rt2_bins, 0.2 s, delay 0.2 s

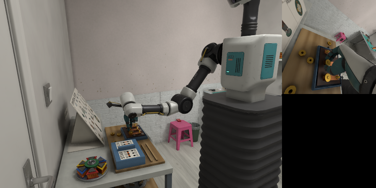R 471 -362 60, 1 0 -100, -52 -86 0, 18, tips 15 30 124, 24 63 125, 6 63 124, -10 43 56, -22 42 51. Base. Camera 832 555 493, -43 -88 -23, -90 44 -3

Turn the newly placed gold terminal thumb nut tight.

0 128 128 129 128 128 156 171 129 124 128 128 133 128 128 133 128 128 127 129 128 128 129 128 128 128
